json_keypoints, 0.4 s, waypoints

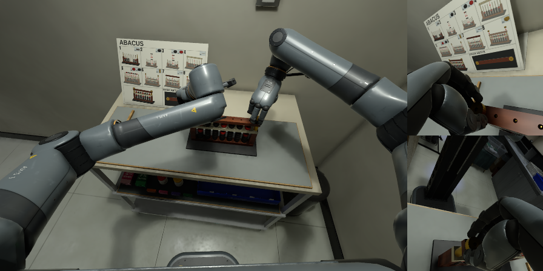R 552 -212 179, 1 0 -100, -78 63 -1, 18, tips 17 29 123, 25 63 125, 6 65 125, -13 41 66. L 592 24 181, 1 0 -100, -84 -54 -1, 20, tips 17 -28 124, 25 -63 125, 6 -65 125, -13 -40 66. Camera 125 -2 634, 62 -2 -79, -3 -100 0
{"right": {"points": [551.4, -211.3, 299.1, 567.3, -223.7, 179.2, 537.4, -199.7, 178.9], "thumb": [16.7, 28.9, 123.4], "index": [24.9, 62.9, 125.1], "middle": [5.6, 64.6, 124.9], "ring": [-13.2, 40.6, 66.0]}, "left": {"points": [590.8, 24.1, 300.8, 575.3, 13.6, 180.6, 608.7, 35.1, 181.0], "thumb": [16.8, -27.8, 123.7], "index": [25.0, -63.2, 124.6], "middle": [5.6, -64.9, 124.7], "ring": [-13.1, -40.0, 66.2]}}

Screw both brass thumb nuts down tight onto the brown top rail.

{"right": {"points": [550.4, -211.7, 299.1, 557.2, -221.6, 179.2, 546.9, -201.8, 179.1], "thumb": [18.2, 40.5, 120.0], "index": [23.9, 55.9, 123.1], "middle": [5.6, 57.8, 122.0], "ring": [-13.2, 40.6, 60.8]}, "left": {"points": [589.3, 24.2, 300.7, 579.3, 22.3, 180.6, 601.7, 25.8, 180.8], "thumb": [17.0, -36.5, 121.6], "index": [25.0, -60.0, 123.6], "middle": [5.6, -60.9, 122.7], "ring": [-13.1, -40.0, 63.2]}}
